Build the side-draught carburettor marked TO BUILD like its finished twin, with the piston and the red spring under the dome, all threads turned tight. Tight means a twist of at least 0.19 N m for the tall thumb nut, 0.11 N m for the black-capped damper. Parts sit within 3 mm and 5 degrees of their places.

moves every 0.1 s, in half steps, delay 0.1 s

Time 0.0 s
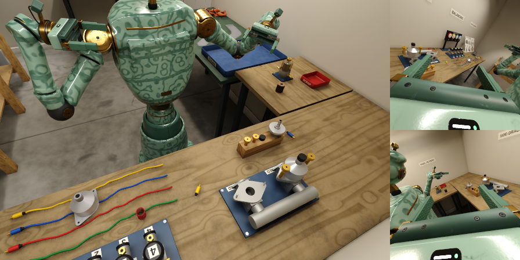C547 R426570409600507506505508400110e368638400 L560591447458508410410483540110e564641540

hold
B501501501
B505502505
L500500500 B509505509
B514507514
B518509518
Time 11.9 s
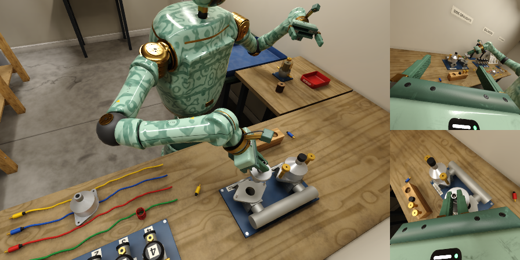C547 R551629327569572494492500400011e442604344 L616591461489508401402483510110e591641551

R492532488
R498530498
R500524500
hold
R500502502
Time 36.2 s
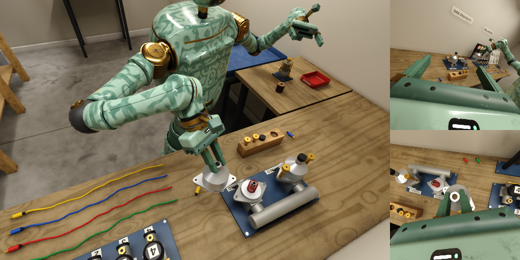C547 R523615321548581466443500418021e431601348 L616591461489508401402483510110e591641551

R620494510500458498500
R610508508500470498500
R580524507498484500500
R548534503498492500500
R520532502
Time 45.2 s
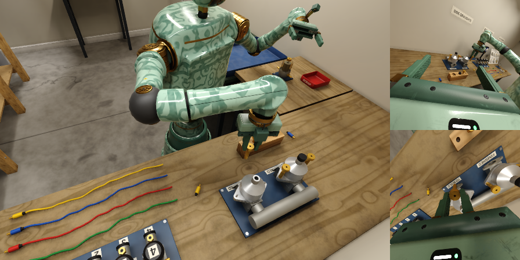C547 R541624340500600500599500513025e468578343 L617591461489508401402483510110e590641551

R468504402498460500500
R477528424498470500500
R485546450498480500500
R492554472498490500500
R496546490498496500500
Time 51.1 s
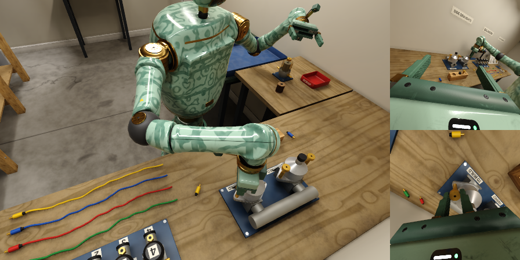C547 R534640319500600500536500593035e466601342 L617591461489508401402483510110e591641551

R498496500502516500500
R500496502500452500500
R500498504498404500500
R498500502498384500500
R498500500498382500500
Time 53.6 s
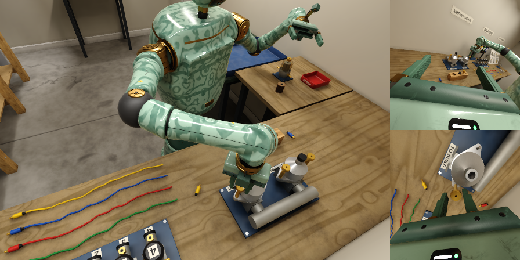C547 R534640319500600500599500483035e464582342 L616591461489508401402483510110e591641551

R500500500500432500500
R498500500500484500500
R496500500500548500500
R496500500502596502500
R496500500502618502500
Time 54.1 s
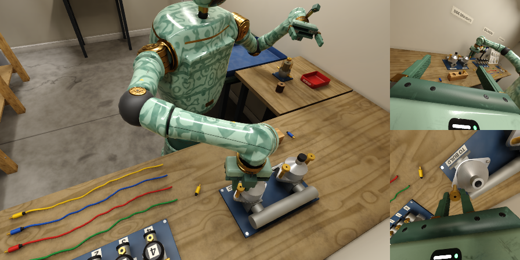C547 R534640319500600500598500479026e465582342 L617591461489508401402483510110e591641551

R496500500502624502500
R496500500502624502500
R494500500502624502500
R494500500502624502500
R494500500502624502500
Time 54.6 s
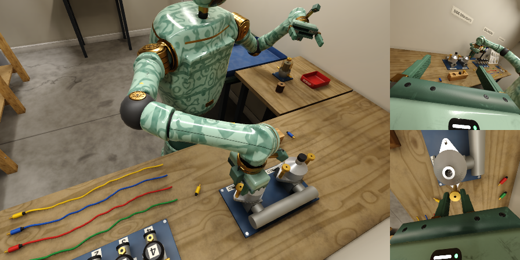C547 R534640319500600500524500403026e464585342 L617591461489508401402483510110e591641551

R494500500502624502500
R494500502502624502500
R494500502502624500500
R498500500502622500500
R498500498502622502500
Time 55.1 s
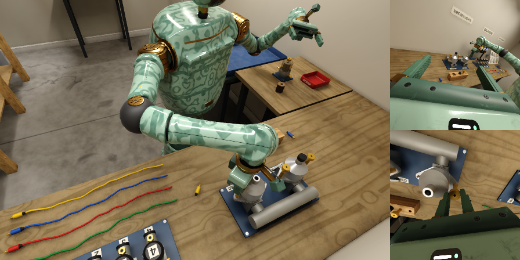C547 R534640319500600500423500436025e464589341 L617591461489508401402483510110e591641551

R496500498502622502500
R496500498502622500500
R496500496502622500500
R494500496502622502500
R494500496502622502500
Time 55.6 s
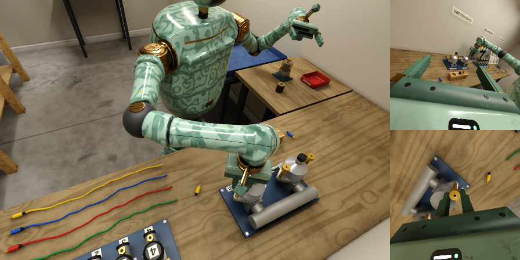C547 R535640319500600500409500542025e465593341 L617591461489508401402483510110e591641551

R494500496500622502500
R492500496500622502500
R492500498502622502500
R494500500502622500500
R496500500500622502500e504526502
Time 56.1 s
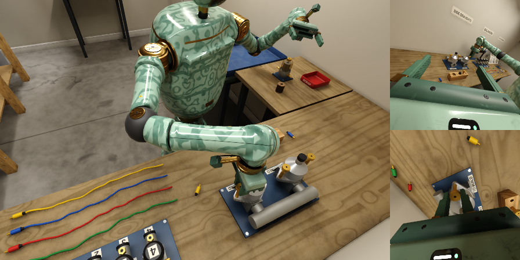C547 R534640319501600500498500600025e465597341 L617591461488508401402483510110e591641551

R496500498502614502500
R496500498502572500500
R496500498500528500500
hold
hold
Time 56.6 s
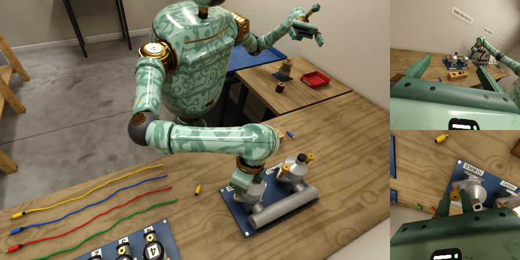C547 R534640319500600500550500586025e466601342 L617591461489508401402483510110e591641551

R498500500500500500500
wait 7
R498500500500492500509
R498500500500450500500
R498498498498406500500
R498498498498386500500
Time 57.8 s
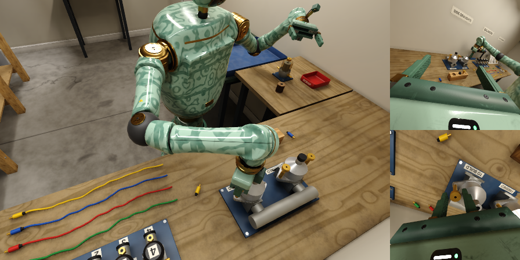C547 R534640319500600500528500596034e465599341 L616591461489508401402483510110e591641551

R500498500498382500500
R500500502498382500500
R500500502498382500500
R498498500500382498500
R498498500500382498500
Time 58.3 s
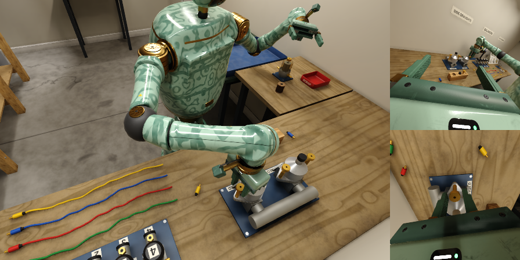C547 R534640319500600500428500569034e465594341 L616591461489508401402483510110e591641551

R500498500498382498500
R500500502498382500500
R500500502498382500500
R500498500498382498500
R500498500498382498500
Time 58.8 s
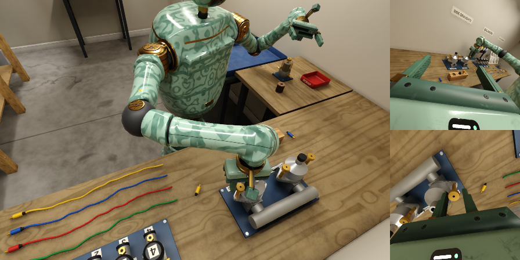C547 R534640319500600500405500467034e464590341 L617591461489508401402483510110e591641551

R500500502498382498500
R500500502498382498500
R498498500498382500500
R498498500498382500500
R500500502498382498500
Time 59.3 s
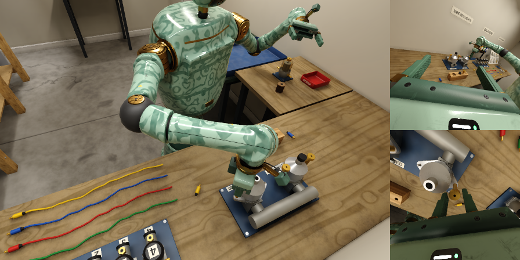C547 R534640319500600500486500401034e464586342 L616591461489508401402483510110e591641551

R500500502500382498500
R500498500498382500500
R500498500498384500500
R500498502498384498500
R500500500498382498500
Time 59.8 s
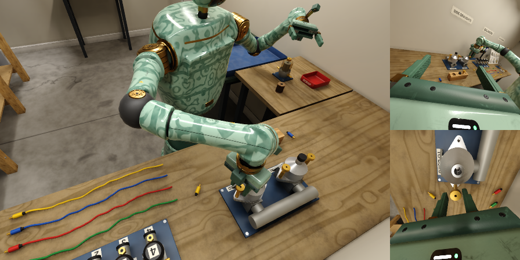C547 R534640319500600500581500441034e464583342 L617591461489508401402483510110e591641551

R498500500498380498500
R498500500498382500500
R500498502498390500489
R500498500500434500500
R498498500500486500500
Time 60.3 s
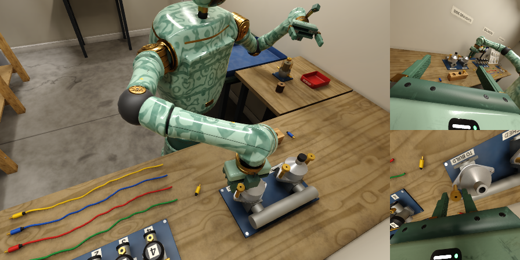C547 R534640319500600500592500540026e465581342 L617591461489508401402483510110e591641551

R498498500500548500500
R498498500502594502500
R498498500502616502500
R496498500502620500500
R496500500502620500500
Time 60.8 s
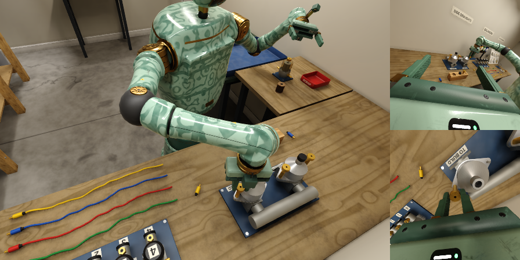C547 R534640319500600500597500477026e465582342 L617591461489508401402483510110e591641551

R496500500502620502500
R494500500502620502500
R494500500502620502500
R494500500502620502500
R494500502502620502500
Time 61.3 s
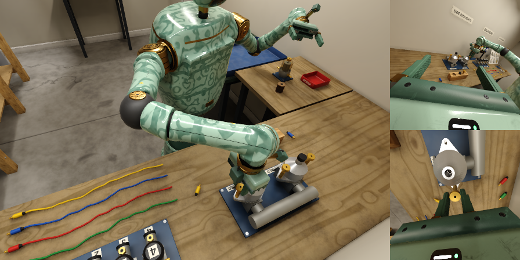C547 R534640319500600500524500403026e464585342 L617591461489508401402483510110e591641551

R494498502502620502500
R498498502502620502500
R498498500502620500500
R498498500502620500500
R498498498502620500500
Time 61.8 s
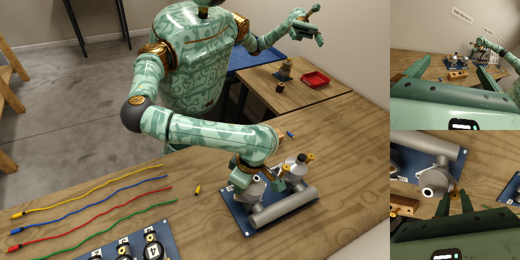C547 R534640319500600500424500435025e464589341 L617591461489508401402483510110e591641551

R496500498502618502500
R496500498502618502500
R496500498502618500500
R494500496502618500500
R494500496502620502500
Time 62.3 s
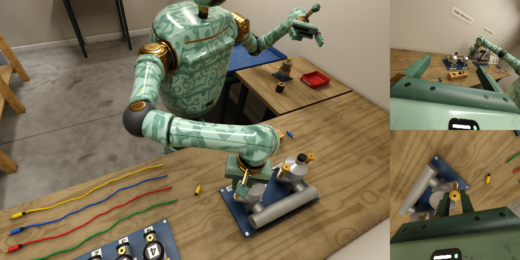C547 R534640319500600500407500537025e464593341 L617591461489508401402483510110e591641551

R494500498502620502500e502524500
R494500500500620502500
R494500500500620502500
R494500500502618502500
R496500500502618500500
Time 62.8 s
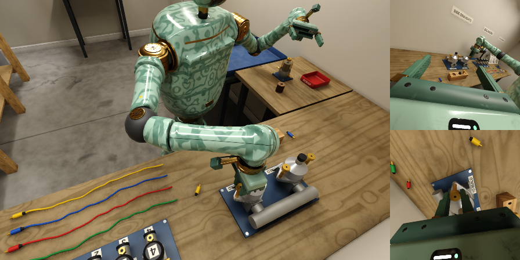C547 R534640319500600500491500600025e465598341 L617591461489508401402483510110e591641551

R496500498502610500509
R496500498502570502500
R498500500500514502500
R500498502500452500500
R500498502500404498500
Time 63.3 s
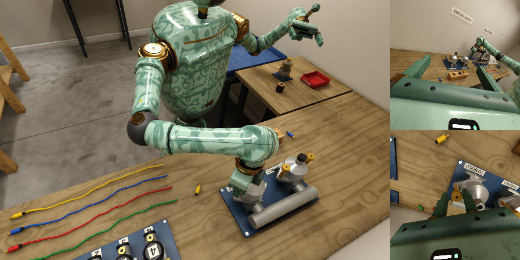C547 R534640319500600500546500589034e466599341 L616591461488508401402483510110e591641551

R500500502498384498500
R500500502498378500500
R500500500498378500500
R500498500498380498500
R498498500498380498500
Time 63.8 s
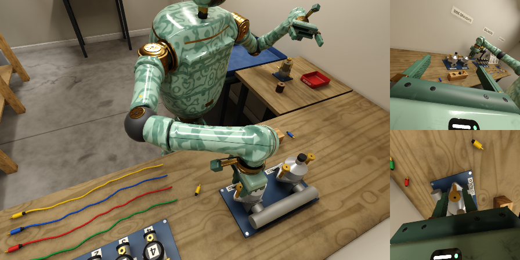C547 R534640319500600500444500583034e465595341 L617591461489508401402483510110e591641551

R498498502498380500500
R500500502498380500500
R502500502498380498500
R500498500498380498500
R498498500498378500500
